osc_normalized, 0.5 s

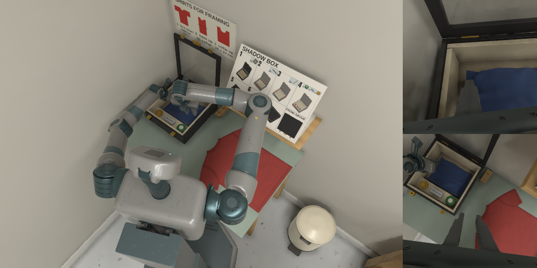R 570 65 331, 22 -2 -98, -5 -100 1, 30. L 865 287 28, 52 -18 -83, -32 -95 0, 0. Base. Camera -203 -288 1565, 46 19 -87, 24 -97 -9

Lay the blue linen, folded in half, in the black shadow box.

[-0.002, 0.000, 0.001, 0.000, 0.000, 0.000, 0.53, 0.037, -0.022, -0.003, 0.000, 0.000, 0.000, 1.00, 0.000, 0.000, 0.000]
